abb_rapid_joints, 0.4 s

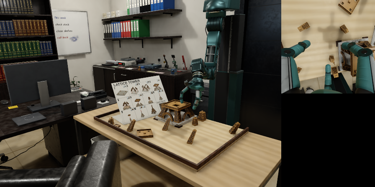R joints -14 12 107 15 -78 137, 514 106 189, 23 -15 -96, -60 -80 -1, 95, tips 0 -63 153, 44 25 152, -46 27 153. Torso joints 767. Base. Camera 1535 806 594, -64 -72 -26, -74 68 -4
MoveAbsJ [-14.0,11.8,107.1,14.9,-78.3,137.2], vmax, fine, tool0;
g_MoveTo 95.0;
Set_thumb [0.0,-63.2,152.9];
Set_index [43.9,25.4,152.3];
Set_middle [-46.2,26.7,152.5];
Set_torso [766.5];
Set_base [0.0,0.0,0.0];

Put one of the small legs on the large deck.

MoveAbsJ [-23.7,20.0,86.6,14.8,-66.5,119.8], vmax, fine, tool0;
g_MoveTo 62.9;
Set_thumb [0.0,-47.8,152.9];
Set_index [27.9,15.9,152.4];
Set_middle [-30.4,17.3,152.6];
Set_base [0.1,0.0,0.0];
